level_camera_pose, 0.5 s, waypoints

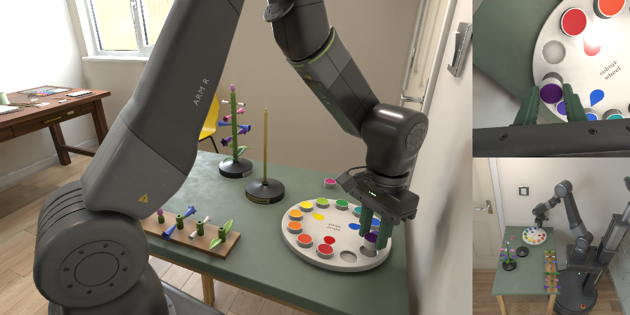R 257 401 459, 0 100 0, -41 0 91, 31. Base. Camera 1258, -1 43 90, 100 3 0
R564600365500600500459500591031 B500500500

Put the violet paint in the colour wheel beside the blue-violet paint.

R564600365500600500459500591028
